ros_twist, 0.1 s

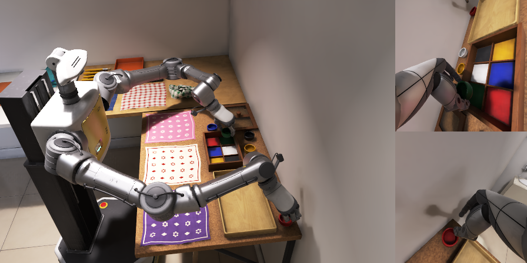R 877 -274 871, 29 18 -94, 53 -85 0, 17, tips 15 27 134, 17 73 135, 7 47 81, -11 43 71. L 654 192 852, 16 25 -96, -85 53 0, 30, tips 13 -17 134, 17 -77 136, 7 -49 68, -11 -46 61. Base. Camera 641 -988 1805, -8 78 -63, 100 8 -4

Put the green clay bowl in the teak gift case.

right_twist: {linear: {x: 0.000, y: 0.000, z: 0.000}, angular: {x: 0.00, y: 0.00, z: 0.00}}
right_gripper: {position: 0.017}
right_thumb: {thumb_x: 0.000, thumb_y: 0.000, thumb_z: 0.000}
right_index: {index_x: 0.000, index_y: 0.000, index_z: 0.000}
right_middle: {middle_x: 0.000, middle_y: 0.000, middle_z: 0.000}
right_ring: {ring_x: 0.000, ring_y: 0.000, ring_z: 0.000}
left_twist: {linear: {x: 0.000, y: 0.000, z: -0.018}, angular: {x: 0.00, y: 0.00, z: 0.00}}
left_gripper: {position: 0.014}
left_thumb: {thumb_x: 0.000, thumb_y: 0.000, thumb_z: 0.000}
left_index: {index_x: 0.000, index_y: 0.000, index_z: 0.000}
left_middle: {middle_x: 0.000, middle_y: 0.000, middle_z: 0.000}
left_ring: {ring_x: 0.000, ring_y: 0.000, ring_z: 0.000}
cmd_vel: {linear: {x: 0.000, y: 0.000}, angular: {z: 0.00}}
